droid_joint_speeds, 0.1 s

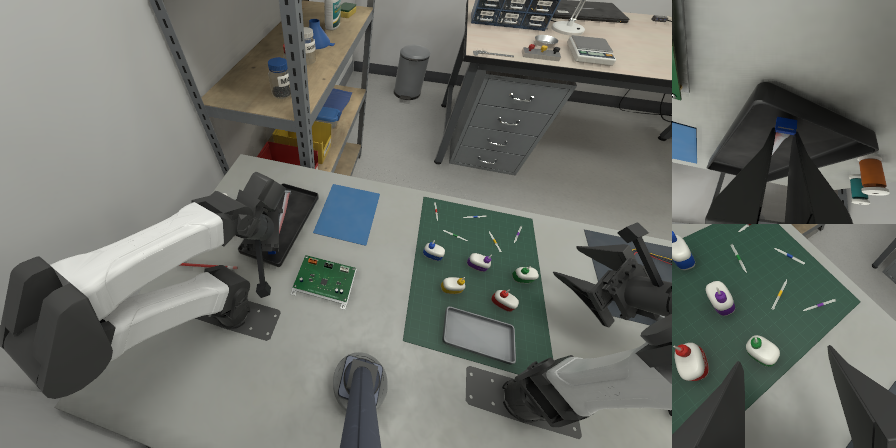R joints -48 -7 130 54 45 71, 318 -362 116, 54 45 -71, 80 -54 27, 75. L joints 15 -44 155 42 104 27, 224 279 27, 50 12 -86, -25 97 -1, 16. Camera -89 20 634, 57 16 -80, 28 -96 0

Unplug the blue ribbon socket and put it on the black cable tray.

[0.00, 0.00, 0.00, 0.00, 0.00, 0.00, 0.00, 0.00, -0.03, 0.01, -0.02, 0.01, 0.01, 0.92]
